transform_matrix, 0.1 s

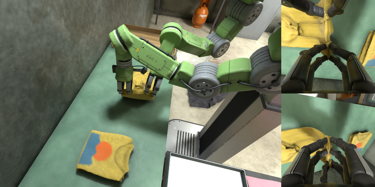R 385 120 921, 14 36 -92, -14 93 34, 1, tips 18 -6 147, 18 11 148, -18 10 148, -18 -8 147. L 494 144 917, -3 0 -100, -15 99 1, 2, tips 19 9 148, 18 -10 147, -18 -8 148, -18 9 147. Base. Camera 343 601 1455, 11 -64 -76, -97 -25 7
right matrix: -0.980 -0.137 0.143 0.385 -0.077 0.929 0.362 0.120 -0.182 0.344 -0.921 0.921; gripper: 0.001; thumb: 0.018 -0.006 0.147; index: 0.018 0.011 0.148; middle: -0.018 0.010 0.148; ring: -0.018 -0.008 0.147
left matrix: -0.988 -0.151 -0.035 0.494 -0.151 0.988 0.001 0.144 0.034 0.006 -0.999 0.917; gripper: 0.002; thumb: 0.019 0.009 0.148; index: 0.018 -0.010 0.147; middle: -0.018 -0.008 0.148; ring: -0.018 0.009 0.147
base: 0.000 0.000 0.000

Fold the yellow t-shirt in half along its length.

right matrix: -0.979 -0.138 0.148 0.389 -0.079 0.934 0.349 0.097 -0.187 0.330 -0.925 0.934; gripper: 0.000; thumb: 0.018 0.007 0.142; index: 0.018 -0.010 0.139; middle: -0.018 -0.008 0.139; ring: -0.018 0.009 0.139
left matrix: -0.988 -0.151 -0.045 0.497 -0.151 0.988 0.006 0.119 0.044 0.013 -0.999 0.931; gripper: 0.000; thumb: 0.018 -0.005 0.142; index: 0.018 0.008 0.139; middle: -0.018 0.011 0.139; ring: -0.018 -0.008 0.139
